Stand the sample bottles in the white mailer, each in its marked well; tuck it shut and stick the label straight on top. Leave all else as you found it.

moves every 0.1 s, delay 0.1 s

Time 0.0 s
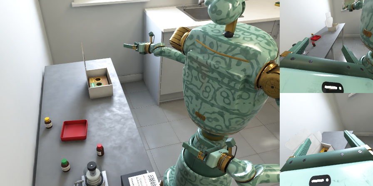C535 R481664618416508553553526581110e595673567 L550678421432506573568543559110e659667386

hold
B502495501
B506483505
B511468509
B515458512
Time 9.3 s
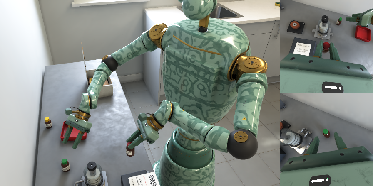C535 R418708440461567436415500552050e457659545 L490687423428567482476500597022e578642384

L542501469
L542505469
L541509469
L541510469
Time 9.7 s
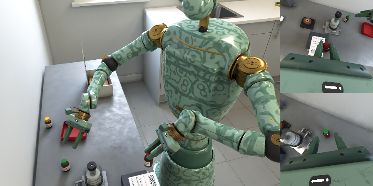C535 R418708440461567436415500552050e457659545 L508688409428567482476500597022e602638377

L541510470
L536509474
L527507481
L517504488
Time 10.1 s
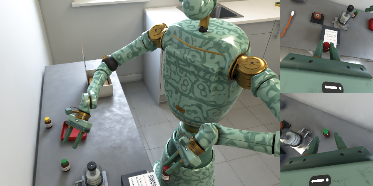C535 R418707440461566436415500552050e457659545 L524692397428567482476500597022e625633379

L508501494
hold
hold
hold
R498507494
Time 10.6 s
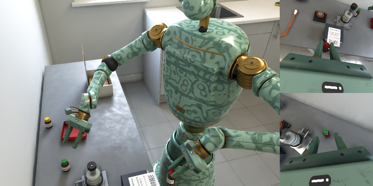C535 R418708440461567436415500552050e457659545 L527693395428567482476500597022e631632381

R495514487
R493517483
R493517483
R493516485
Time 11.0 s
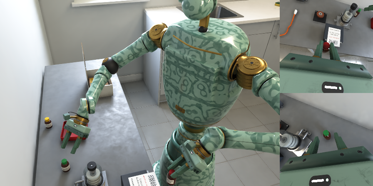C535 R416713436462567436415500552050e459661539 L527693395428567482476500597022e631632381

R493514487
R494512488
R494509490
R497505495
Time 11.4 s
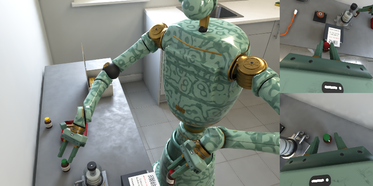C535 R413720429462567436414500552050e461662529 L527693395428567482476500597022e631632381

R500501499500501500500
R500500501
hold
R500500501500500500460
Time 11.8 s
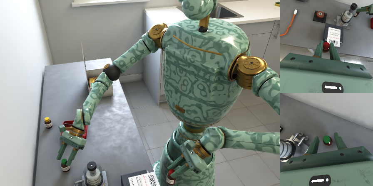C535 R412721428461567436415500553050e462662526 L527693395428567482476500597022e631632381

R500499500500500500460
R500499500500500500463
hold
R500497501
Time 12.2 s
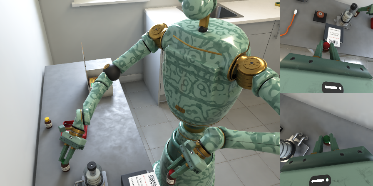C535 R412721428461567437415500553022e462662526 L527693395428567482476500597022e631632381

R501487501
R501476504
R505474519
R509478535500501500500
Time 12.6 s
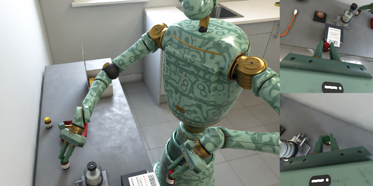C535 R413716429461567437415500553022e460661529 L527693395428567482476500597022e631632381

R512484545
R514488549500501500500
R514490551
R514490551500501500500
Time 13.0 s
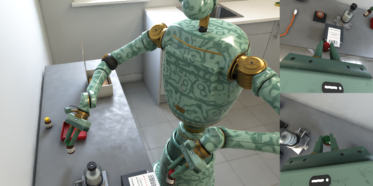C535 R417708447460567437416500554022e457658550 L527693395428567482476500597022e631632381

R514489551500501500500
R514489551501501500500
R513490551500501499500
R513490551500502499500
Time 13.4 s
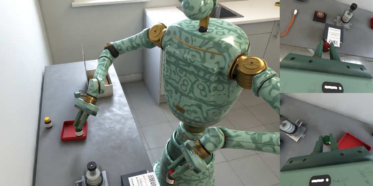C535 R423703469458567438417499555022e459651573 L527693395428567482476500597022e631632381

R514489552
R513489551500501500500
R513489551500501500500
R513490552500502500500
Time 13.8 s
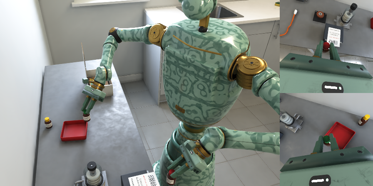C535 R429698491457567439418500557022e464636592 L527693395428567482476500597022e631632381

R513490552
R513490551500501500500
R511491552500501500500
R508492553500501500500
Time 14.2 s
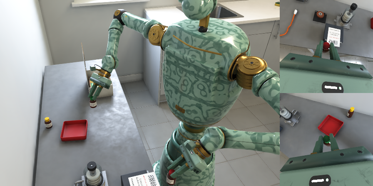C535 R434694514456566440419500559022e472612602 L527693395428567482476500597022e631632381

R506494555500501500500
R504497555500502500500
R502499555
R500501555500501499500
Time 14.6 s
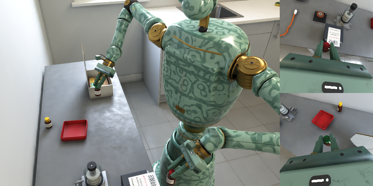C535 R437691537454566441420499560022e489602612 L527693395428567482476500597022e631632381

R498503554500501499500
R496504553500501500500e543524513
R496504553500502500500e534519507
R496503552e527518504
